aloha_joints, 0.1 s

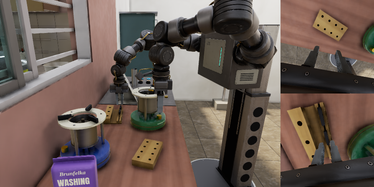R joints 97 5 -126 60 -62 23 65, 643 -149 95, 0 0 -100, -99 12 0, 17. L joints 121 38 -122 109 -71 19 -34, 503 300 236, 0 0 -100, -20 -98 0, 44. Torso joints 660. Base. Camera 696 1030 542, -15 -94 -31, -99 15 0
[2.109, 0.664, -2.134, 1.911, -1.233, 0.325, -0.587, 0.40, 1.693, 0.090, -2.195, 1.044, -1.082, 0.401, 1.140, 0.15, 0.660, 0.000, 0.000, 0.000]

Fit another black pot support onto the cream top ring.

[2.107, 0.663, -2.135, 1.910, -1.232, 0.324, -0.588, 0.40, 1.648, 0.077, -2.207, 1.008, -1.058, 0.387, 1.141, 0.15, 0.660, 0.000, 0.000, 0.000]
